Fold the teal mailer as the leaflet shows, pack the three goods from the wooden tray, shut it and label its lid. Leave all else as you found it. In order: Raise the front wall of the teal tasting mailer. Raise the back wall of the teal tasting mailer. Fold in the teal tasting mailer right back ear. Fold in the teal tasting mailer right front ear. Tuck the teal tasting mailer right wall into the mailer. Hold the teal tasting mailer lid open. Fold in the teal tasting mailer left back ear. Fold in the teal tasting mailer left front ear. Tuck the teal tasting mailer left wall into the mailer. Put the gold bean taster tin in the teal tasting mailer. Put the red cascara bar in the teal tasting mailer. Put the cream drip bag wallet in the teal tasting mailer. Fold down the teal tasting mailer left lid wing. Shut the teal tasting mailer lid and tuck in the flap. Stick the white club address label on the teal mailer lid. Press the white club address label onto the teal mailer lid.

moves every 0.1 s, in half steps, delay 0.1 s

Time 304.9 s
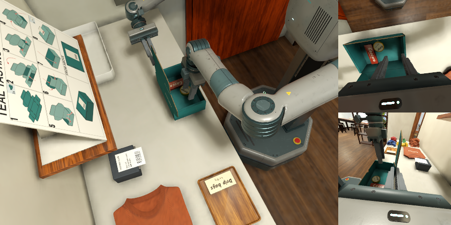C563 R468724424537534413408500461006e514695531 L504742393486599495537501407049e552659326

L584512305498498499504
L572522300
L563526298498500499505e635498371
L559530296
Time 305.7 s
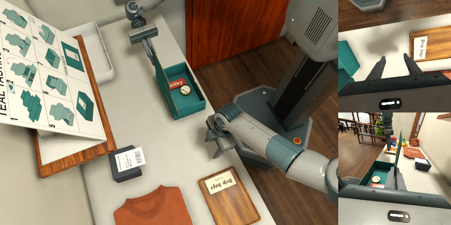C563 R468724424537534413408500461006e514695531 L524748334487599495537500407066e594658282

L546524330
L533514390
hold
L506500484
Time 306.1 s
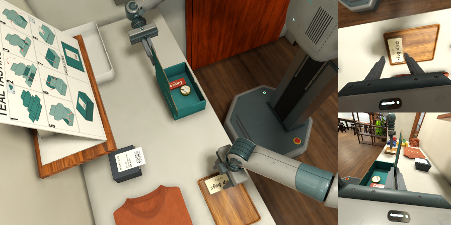C563 R468724425537534413408499461006e514695531 L532752305487599496537501407071e613658274

hold
hold
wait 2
L500498503
L499498504
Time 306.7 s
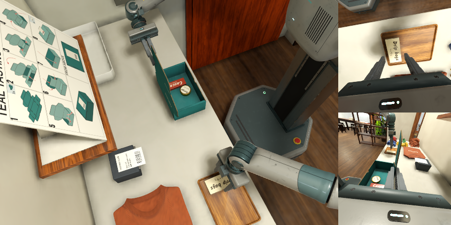C563 R468724424537534413408500461006e514695531 L533753304487599495537500407071e615658273

hold
hold
hold
hold
L503526503500498500500
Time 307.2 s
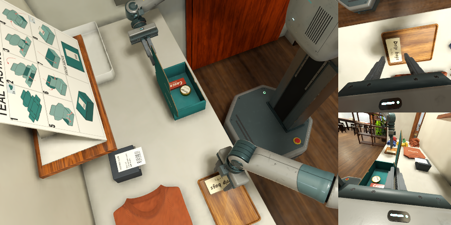C563 R468724424537534413408500461006e514695531 L532752304487599495537500407071e614658273

L506552502
L506566502
L504564501
L502554501
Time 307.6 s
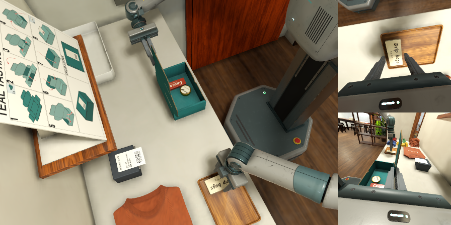C563 R468724424537534413408500461006e514695531 L533760305487599495538500407071e613662274

L503548500
L503532500
hold
hold
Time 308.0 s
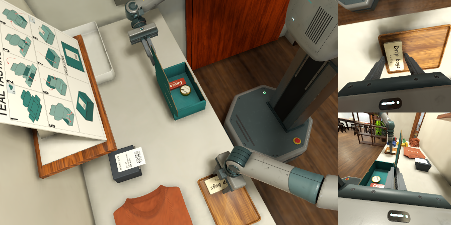C563 R468724424537534413408500461006e514695531 L533767305487599495538500407071e612666275

hold
L502500501500500500497
hold
L502498501500500500497
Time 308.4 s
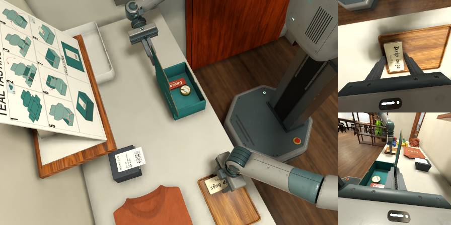C563 R468724424537534413408500461006e514695531 L533768305487599495538500407068e612666275

hold
L502498501500500500497
hold
L500498500500500500497
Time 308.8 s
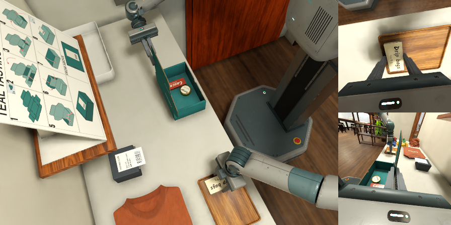C563 R468724424537534413408500461006e514695531 L533768305487599495538500407062e612666275

hold
L500498500500500500497
hold
hold
L502498501500500500497
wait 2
L503462503
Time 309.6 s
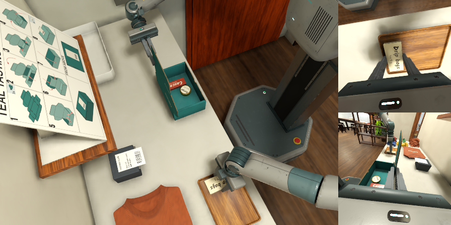C563 R468724424537534413408500461006e514695531 L533768305487599495538500407057e612666275

L501428511
L490410545e482458503
L480414586e453460514
L469430635
